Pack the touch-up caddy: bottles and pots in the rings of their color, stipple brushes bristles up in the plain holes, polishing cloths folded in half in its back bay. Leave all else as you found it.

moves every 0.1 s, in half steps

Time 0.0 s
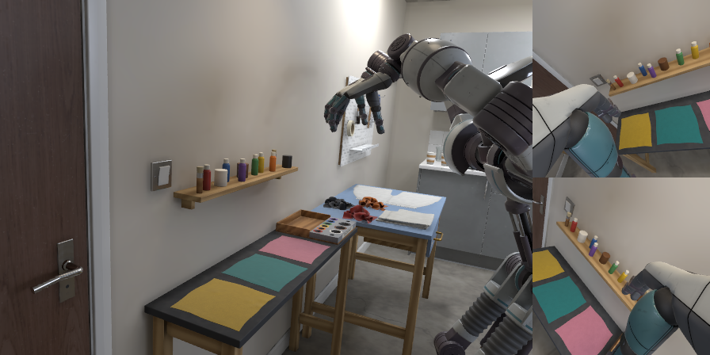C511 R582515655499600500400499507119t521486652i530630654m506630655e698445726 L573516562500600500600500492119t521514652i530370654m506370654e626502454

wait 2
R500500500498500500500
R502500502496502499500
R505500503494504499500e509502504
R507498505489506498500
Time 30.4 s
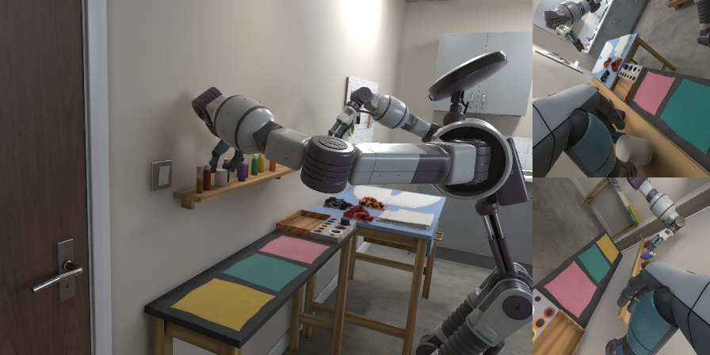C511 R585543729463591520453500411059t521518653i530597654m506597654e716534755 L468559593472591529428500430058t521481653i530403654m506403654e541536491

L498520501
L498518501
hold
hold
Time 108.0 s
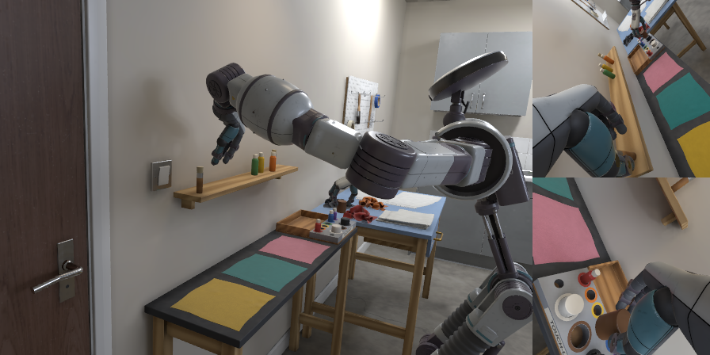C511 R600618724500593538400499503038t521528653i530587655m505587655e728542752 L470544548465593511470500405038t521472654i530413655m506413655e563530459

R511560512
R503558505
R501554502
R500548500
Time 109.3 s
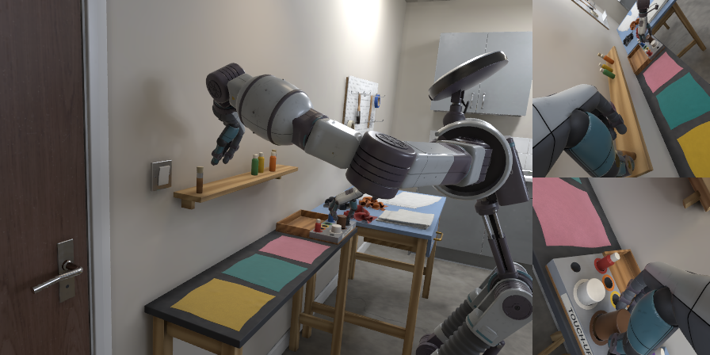C511 R601635726500592538400498504038t522528653i530586655m506587655e726547752 L470544548465593511470500405038t521472654i530413655m506413655e563530459

R500510503
R501510502
R500508500
R500512500
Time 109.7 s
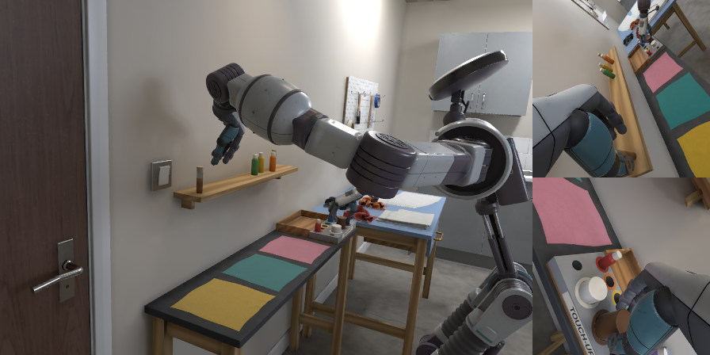C511 R601637726500592538400498504038t522528653i530586655m506586655e725547753 L470544548465593511470500405038t521472654i530413655m506413655e563530459

R500516500
R500518500
R499518498
R500516500
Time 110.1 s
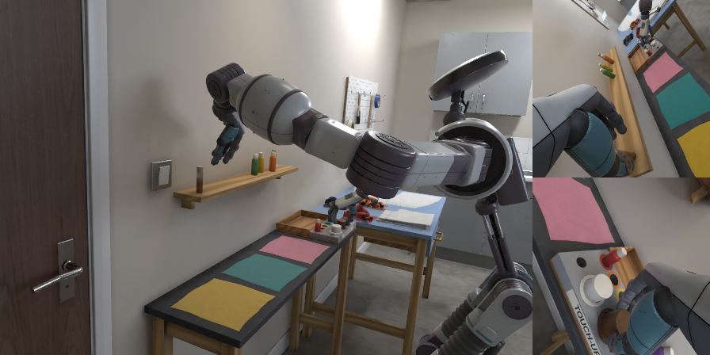C511 R601641726500592538400498504038t522528653i530586655m506586655e724548753 L470544548465593511470500405038t521472654i530413655m506413655e563530459

R500512500
R500508500
hold
hold
Rt500512498
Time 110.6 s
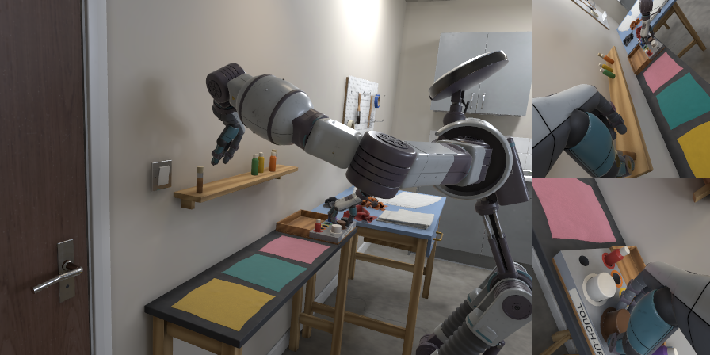C511 R601643726500592538400498504038t522528653i530586655m506586655e723549753 L470544548465593511470500405038t521472654i530413655m506413655e563530459

Rt500509499i500494499m500497499
Rt500503500i500498500m500499500
Rt501500500i500501500m500501500
Rt500499500
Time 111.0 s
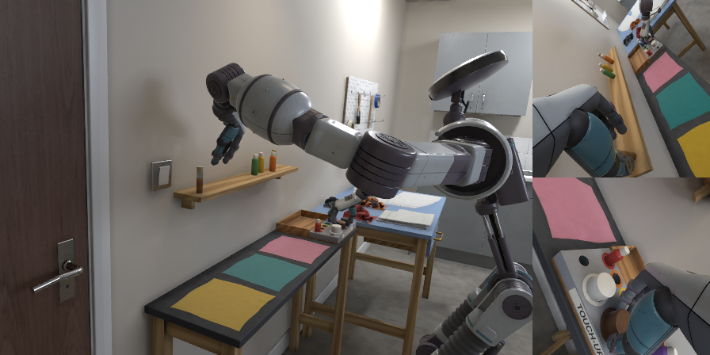C511 R601643726500592538400498504041t523527654i530588655m506587655e724549753 L470544548465593511470500405038t521472654i530413655m506413655e563530459

Ri500501500m500501500
Rt500499500i500501500m500501500
Rt500497500i500503500m500503500
Rt500494500i500506500m500507500
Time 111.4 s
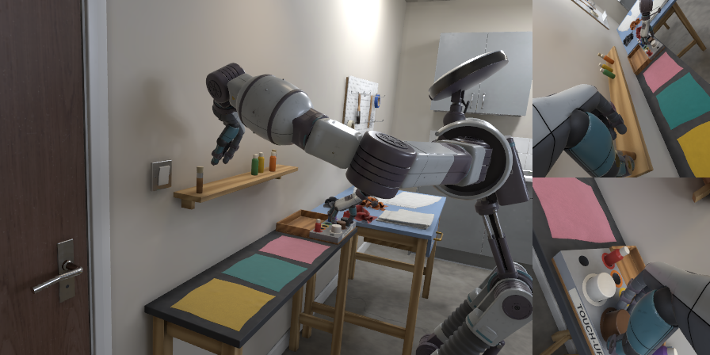C511 R601642726500592538400498504045t522524654i530590655m506590655e724549753 L470544548465593511470500405038t521472654i530413655m506413655e563530459

Rt499496500m500506500
Rm500503500
Rt499500500
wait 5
R500498500
R500492500
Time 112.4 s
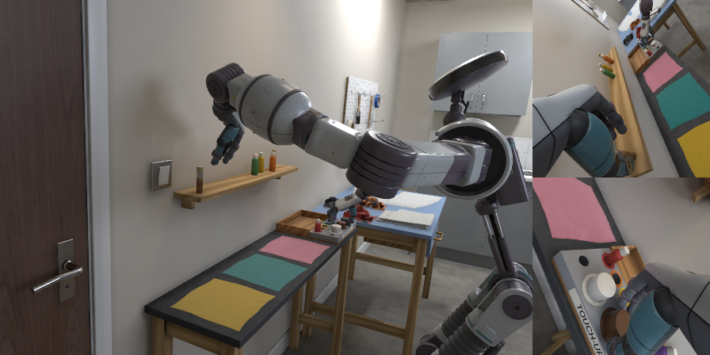C511 R601642726500592538400498504053t521521654i530594655m506594655e724549753 L470544548465593511470500405038t521472654i530413655m506413655e563530459

R500482500
R500466500
R500454500
R498446497
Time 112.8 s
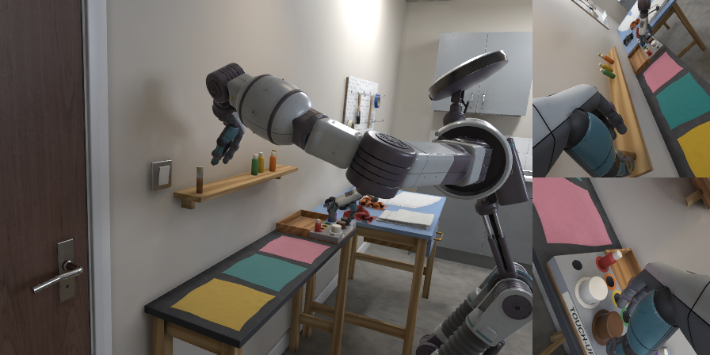C511 R601636726500592538400498504053t521521654i530594655m506594655e726547752 L470544548465593511470500405038t521472654i530413655m506413655e563530459

R497440495
R488436487498496501500
R481438477500494500500
R471442466500492500500
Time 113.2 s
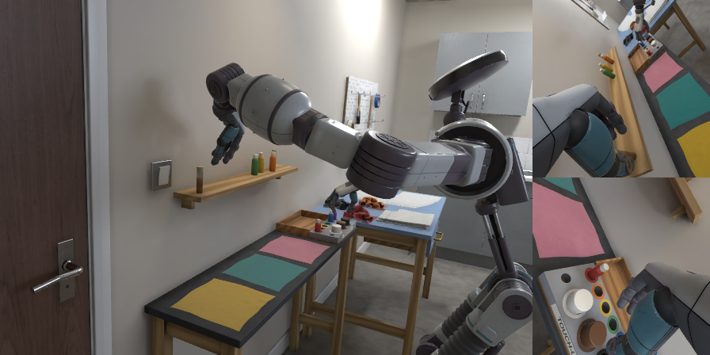C511 R599623723499592538400498502053t521521654i530594655m506594655e726545753 L470544548465593511470500405038t521472654i530413655m506413655e563530459

R464446457499490498500e458490510
R455444451499486498500
R451440444500484500500
R450438440499484498500
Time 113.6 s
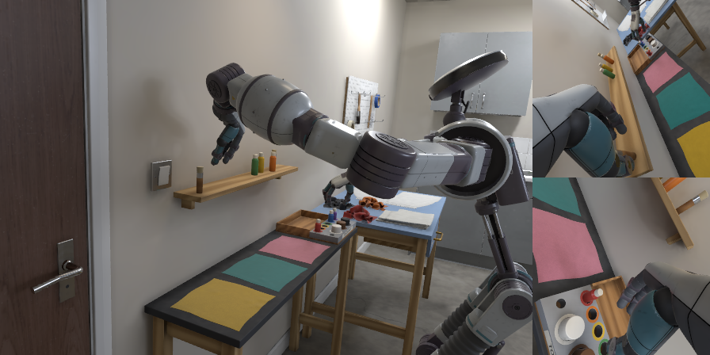C511 R590612713496593537400498493053t521521654i530594655m506594655e716543755 L470544548465593511470500405038t521472654i530413655m506413655e563530459

R449436438499484498500
R449436438499484498500e420486505
R449436438500486500500e423482506
R447436439500484500500e421478502
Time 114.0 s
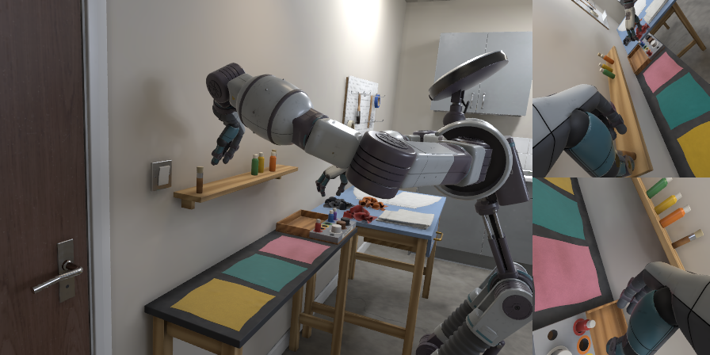C511 R580598701492593536402499482053t521521654i530594655m506594655e700541756 L470544548465593511470500405038t521472654i530413655m506413655e563530459

R448436441500484500500e420476498
R448436441499484498500e422476497
R447434439497484500500e421474492
R449438438497484500500e420472488
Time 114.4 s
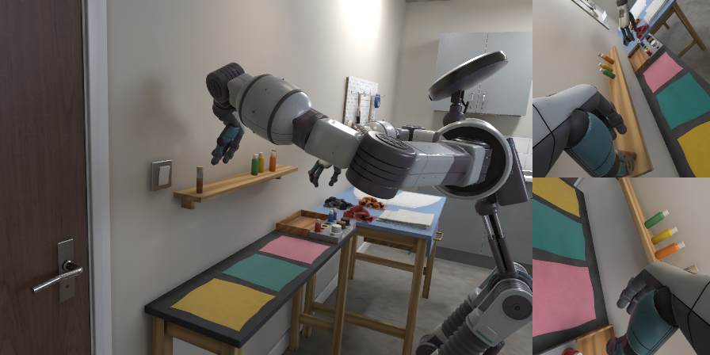C511 R569585688489593535404500470053t521521654i530594655m506594655e684536756 L470544548465593511470500405038t521472654i530413655m506413655e563530459

R447436439500486500500e419470486
R449436438500484500500e421468482
R450438440500484500500e424470480
R448434441498484501500e427466476
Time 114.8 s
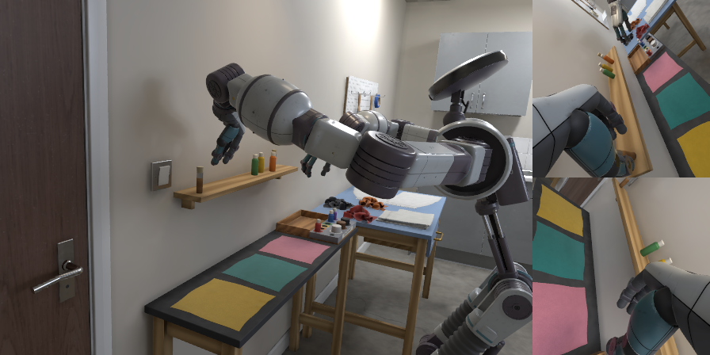C511 R557571676485593533408500460053t521521654i530594655m506594655e667529752 L470544548465593511470500405038t521472654i530413655m506413655e563530459

R450438440497484500500
R447436439499484498500
R447436439500484500500
R445440441500484500500
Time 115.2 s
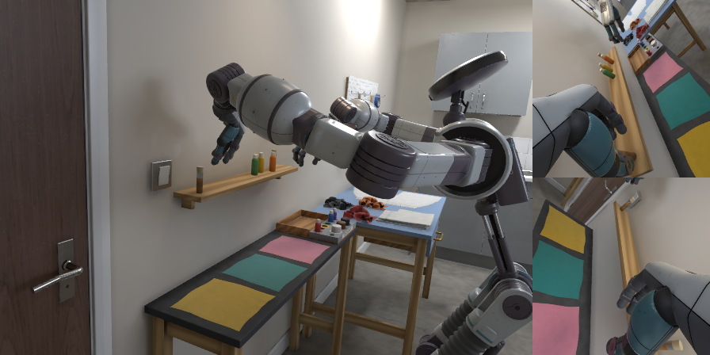C511 R546558663483594531414501450053t521521654i530594655m506594655e651522746 L470544548465593511470500405038t521472654i530413655m506413655e563530459

R443444445498486501500e436468465
R437450454498486501500e439470463
R433460462498486501500e442480463
R427472471500488500500e442490463
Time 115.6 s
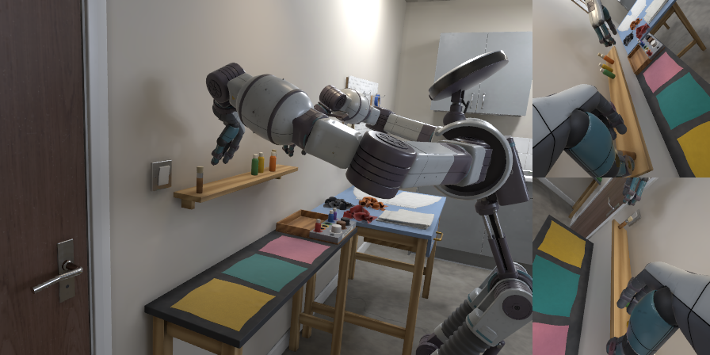C511 R533548653480594528419500441053t521521654i530594655m506594655e638516739 L470544548464593511470500405038t521472654i530413655m506413655e563530459

R426484479500490500500e446498465
R426490486498490501500e452502468
R430496491498492501500e460504472
R433504496500494503500e464506474
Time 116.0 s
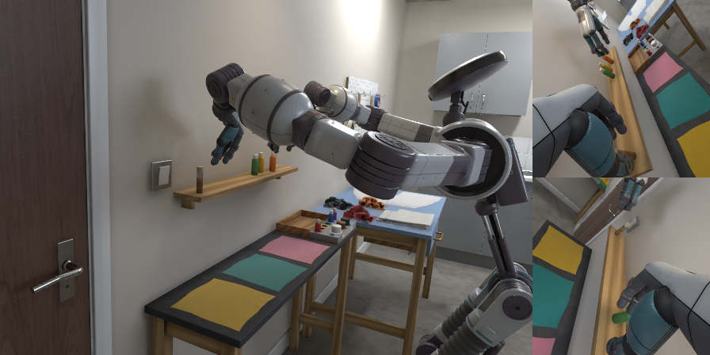C511 R518546649479594526424501436053t521521654i530594655m506594655e627516732 L470544548465593511470500405038t521472654i530413655m506413655e563530459

R436504499500494503500
R434508500500494500500
R434506500500494500500
R441506500501494502500
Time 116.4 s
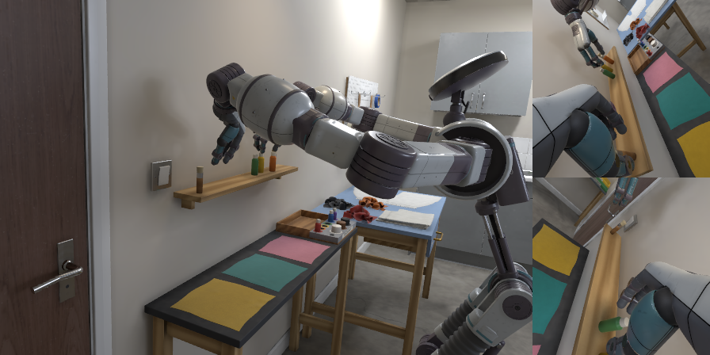C511 R505547649478594525426501432053t521521654i530594655m506594655e619518726 L470544548464593511470500405038t521472654i530413655m506413655e563530459

R450506502500496503500
R463504499500496503500
R477502502
R490500500
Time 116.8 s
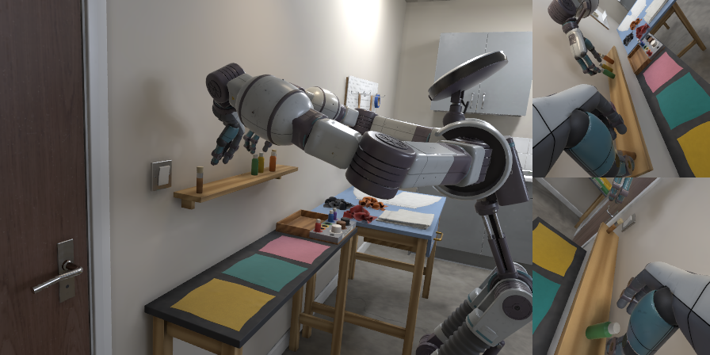C511 R496548649476594524428500430053t521521654i530594655m506594655e615520722 L470544548465593511470500405038t521472654i530413655m506413655e563530459

hold
hold
hold
R500510503t500505500i500496500m500496500
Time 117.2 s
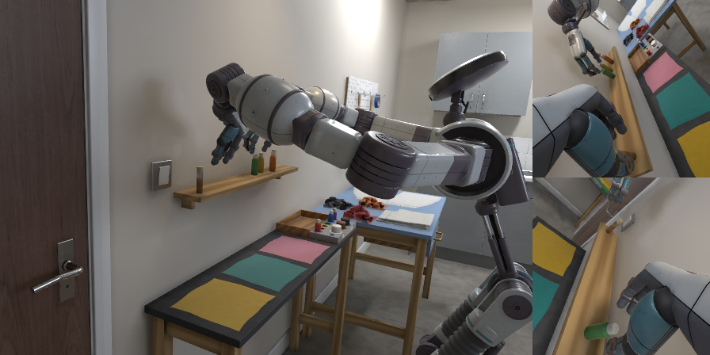C511 R496548649476594524428500430053t521521654i530594655m506594655e614520722 L470544548465593511470500405038t521472654i530413655m506413655e563530459

R498518504t500506500i500494500m500494500e501502502
R497526502t500506500i500494500
R497526502t500502499i500498499m500499499
R497532502t500506499i500496499m500498499
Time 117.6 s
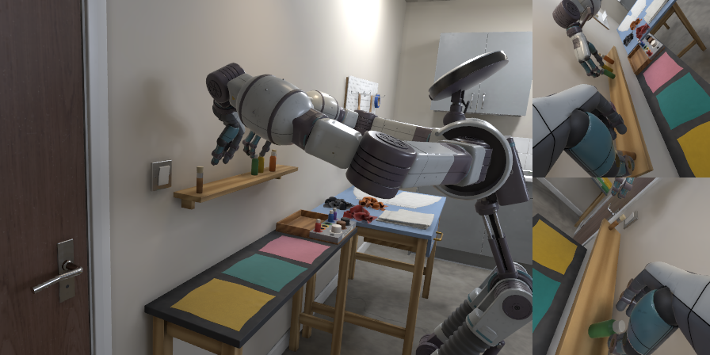C511 R495553650476594524428500430041t522527653i530588654m506589654e615522722 L470544548465593511470500405038t521472654i530413655m506413655e563530459

R495530503t500500499i500499500m500499500
R497528502t500504500i500497500m500498500
R497528502t500507499i500495499m500497499
R498522501t501510499i500493499m500496499
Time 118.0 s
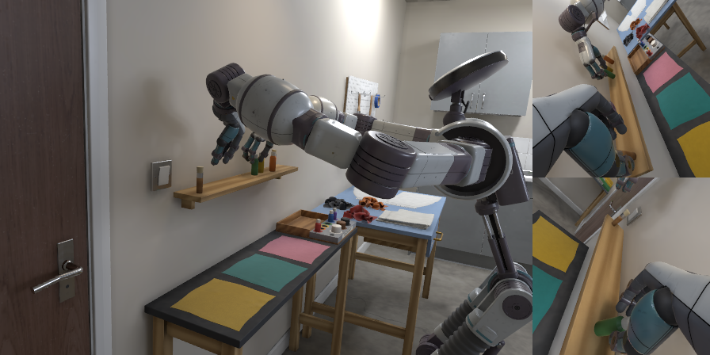C511 R495559651476594525428500430031t522533652i530583654m506586654e615525723 L470544548465593511470500405038t521472654i530413655m506413655e563530459

R498518501t500497501i500502501m500501501
Ri500505501m500502501
hold
R500500500
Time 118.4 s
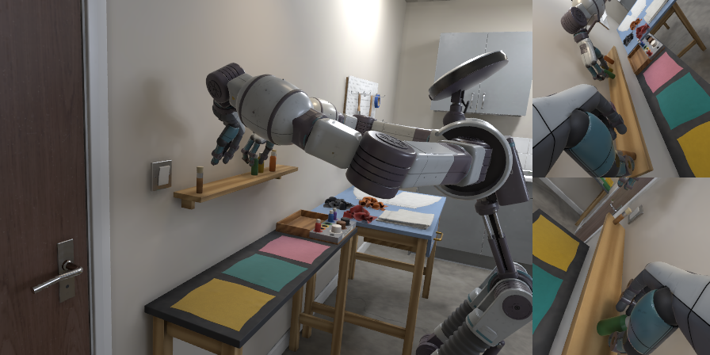C511 R494560651476594524428500430038t521529654i530587655m506587655e615527723 L470544548465593511470500405038t521472654i530413655m506413655e563530459

hold
hold
Rt500504500i500499500m500498500
Rt500507500i500495500m500495500
Rt500507500m500495500
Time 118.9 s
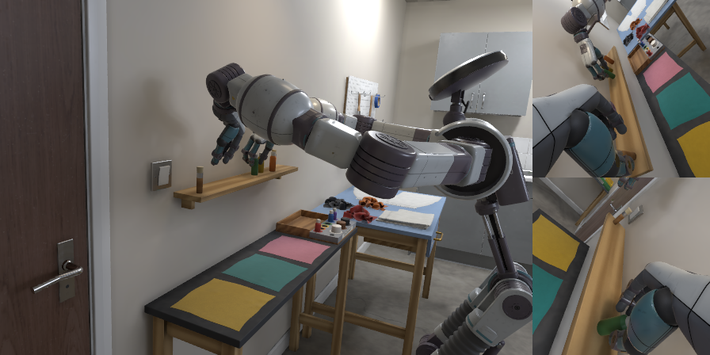C511 R494561651476594524428500430031t522533654i530584655m506584655e615527723 L470544548465593511470500405038t521472654i530413655m506413655e563530459

Rt500506500i500495500m500495500
Rt500505500i500495500m500495500
Rt500505500i500495500m500495500
Rt500500499i500495500m500499500
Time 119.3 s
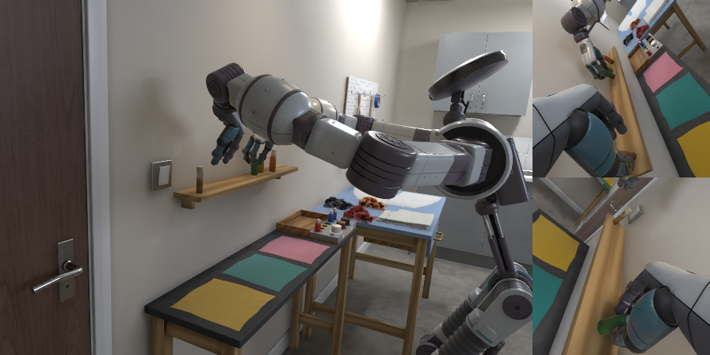C511 R494561651476594524428500430022t522537654i530579655m506579655e615527723 L470544548465593511470500405038t521472654i530413655m506413655e563530459

Rt500504498i500499499m500499499
Rt500509498i500497499m500498499
Rt501513497i500495498m500497499
Rt500509498i500495499
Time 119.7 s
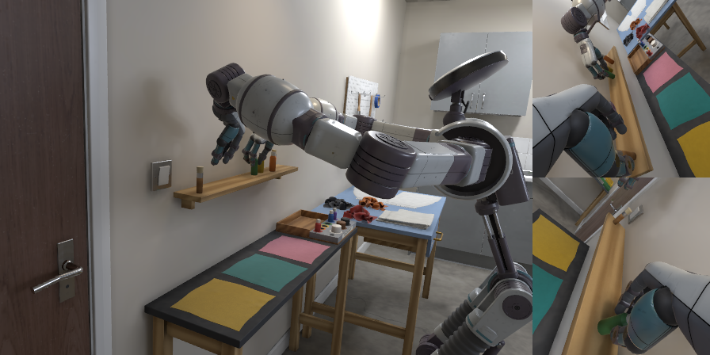C511 R494561651476594524428500430020t522539653i530579654m506580655e615527723 L470544548465593511470500405038t521472654i530413655m506413655e563530459

hold
hold
R502492499
R503482498
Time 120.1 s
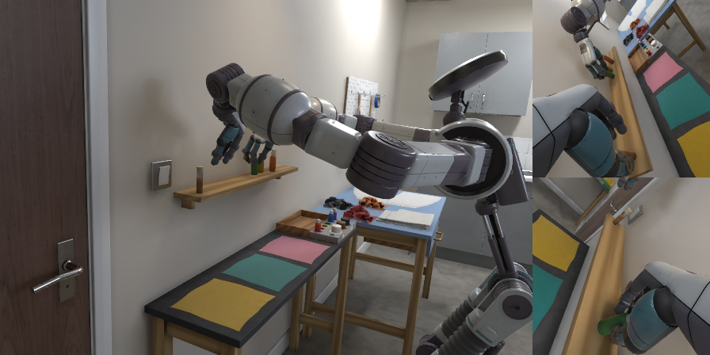C511 R495560651476594524428500430020t522539653i530579655m506580655e615527723 L470544548465593511470500405038t521472654i530413655m506413655e563530459

R509468496e503476500
R518464494
R531470495500502500500
R545484495
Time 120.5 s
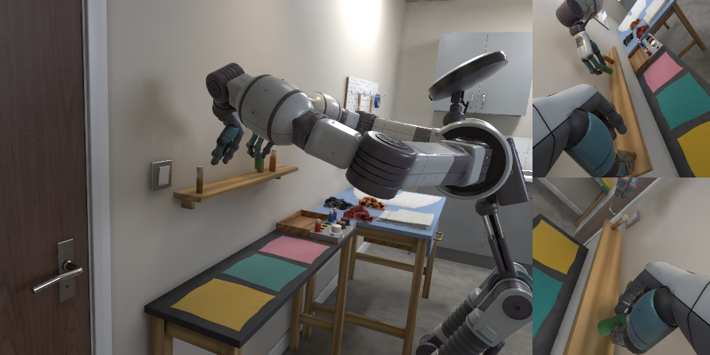C511 R499554649476594525428500431020t522539653i530579655m506580655e616523724 L470544548465593511470500405038t521472654i530413655m506413655e563530459

R558492495500504500500
R573496495500506500500t500509497i500494498m500496498
R585502496499506498500t501510497e546490536
R596506500499508498500t501511497i500493498m500495498e553490541
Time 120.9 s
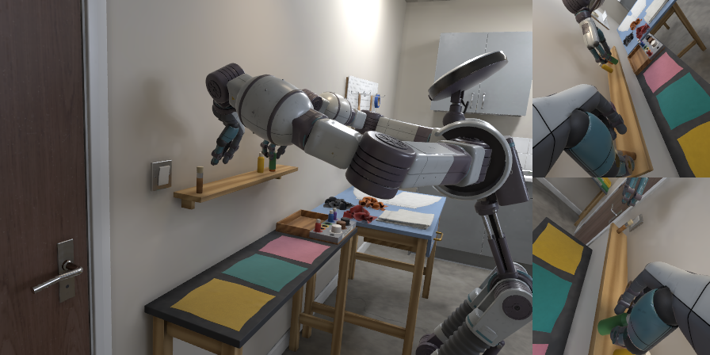C511 R515553648477594525425499434020t522539653i530579654m506579654e624521730 L470544548465593511470500405038t521472654i530413655m506413655e563530459

R598512514499510498500e562498546
R594522529500512500500e569508549
R581532548499512498500e575516550
R570540563499512498500e578522548
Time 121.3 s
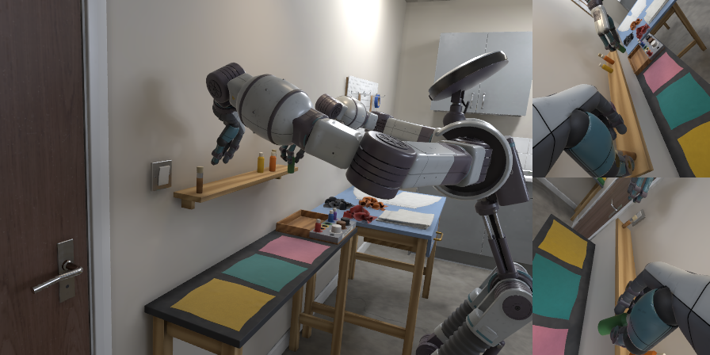C511 R533558655478594527420499440020t522539653i530579654m506579654e638522740 L470544548465593512470500405038t521472654i530413655m506413655e563530459

R559548573499514498500e582528547
R552548576499514498500e581528541
R549548578500514500500e583528537
R549550578500514500500e582528532
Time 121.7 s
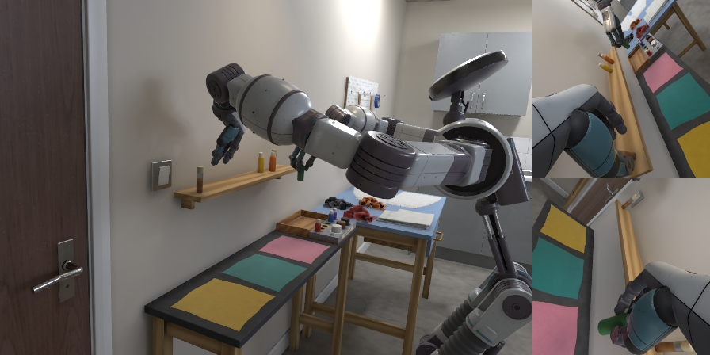C511 R545568671481594528414498448020t522539653i530578654m506579654e656529749 L470544548465593511470500405038t521472654i530413655m506413655e563530459

R549548578500514500500e585526530
R549548578499514498500e589524528
R549548578500516500500e588524523
R549548576500516500500e587522519
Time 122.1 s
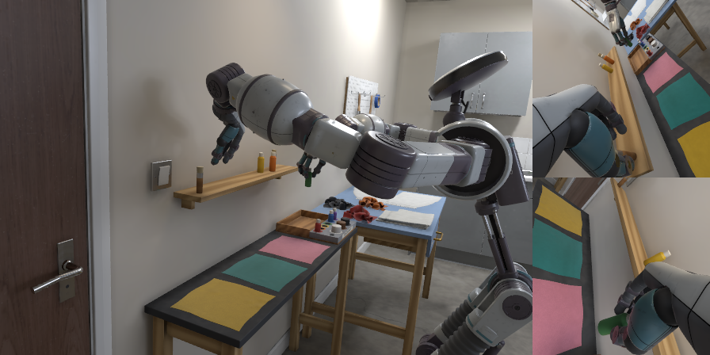C511 R555578687483594530409497458020t522539653i530578654m506579654e674534754 L470544548465593511470500405038t521472654i530413655m506413655e563530459

R549550576500514500500e590522517
R549546578500514500500e593518513
R549550578500514500500e586518507
R549548578500514500500e587514505
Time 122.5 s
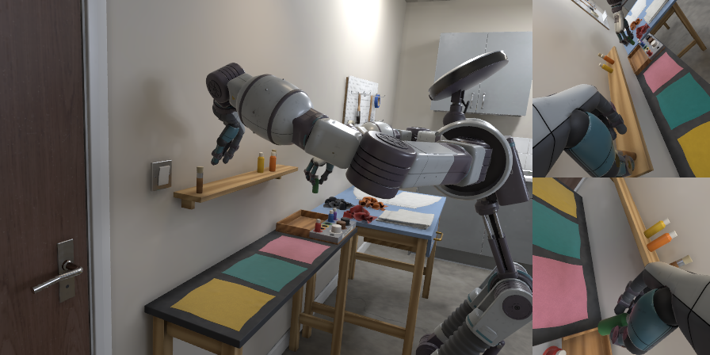C511 R565589703486594531406497467020t522539653i530578654m506579654e692538756 L470544548465593511470500405038t521472654i530413655m506413655e563530459

R547548577498514501500e587512502
R549546578498514501500
R549548578500514500500
R547548577500514500500
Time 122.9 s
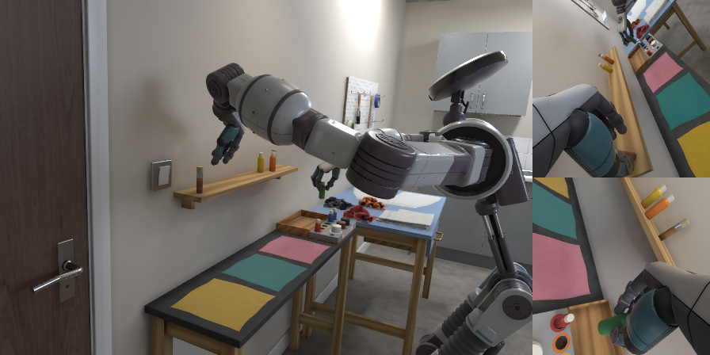C511 R576599720489594532403496477020t522539653i530578654m506579654e710540756 L470544548465593511470500405038t521472654i530413655m506413655e563530459

R546546575501514502500
R544546572500514500500
R539550565500512500500
R536556558500510500500
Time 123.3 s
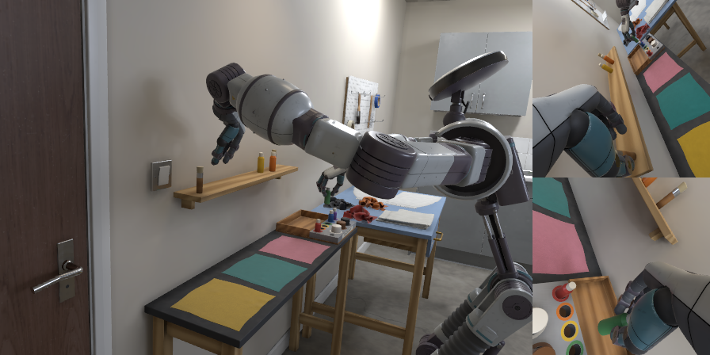C511 R585609734491594532401496486020t522539653i530578654m506579654e723542754 L470544548465593511470500405038t521472654i530413655m506413655e563530459

R529562544501508502500
R519564530501506502500
R509564516
R503562505e491508501
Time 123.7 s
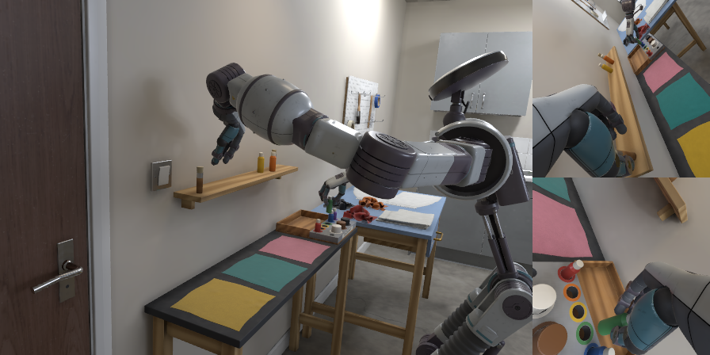C511 R589622740492594533401495489020t522539653i530578654m506579654e727544752 L470544548465593511470500405038t521472654i530413655m506413655e563530459

R500556500500500500500
R500548500
R502538499
R500524500
